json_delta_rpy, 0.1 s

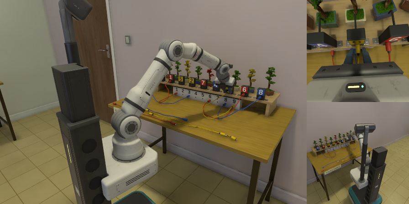R 795 -53 125, 56 10 -82, 17 -98 0, 26. Base. Camera -370 -766 568, 57 74 -36, 78 -63 -4

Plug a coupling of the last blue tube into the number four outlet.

{"arm": {"position": {"x": -4.0, "y": -0.8, "z": 6.1}, "rotation": {"roll": 0.0, "pitch": 0.0, "yaw": -0.5}}}
